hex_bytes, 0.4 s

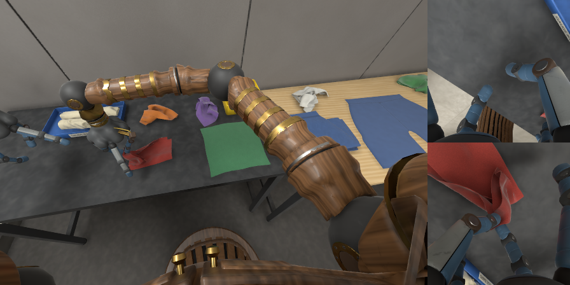R -373 582 375, 1 100 0, -89 1 -47, 0, tips 0 -9 180, 116 0 177, -5 10 180, -116 0 177. L -682 510 329, 0 100 0, -17 0 99, 40, tips 0 30 179, 146 0 157, 0 -30 179, -146 0 158. Base. Head -10 54. Camera 650, 0 81 59, 100 0 0

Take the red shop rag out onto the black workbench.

7AE93E8F7800800800FFF800800800800800800800800800800800800800800800800800800CAE800800800800800800800800800800800800800800800800800
